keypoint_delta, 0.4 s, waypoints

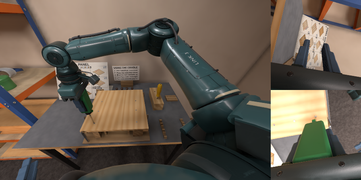R -218 289 270, -1 100 0, 7 0 -100, 42. L -394 431 99, -51 2 86, -2 -100 1, 26. Base. Head -32 38. Camera 542, 0 62 79, 100 0 0

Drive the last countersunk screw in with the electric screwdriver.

R500512501501501488499500508 L500500501499500499499500499 B500500500
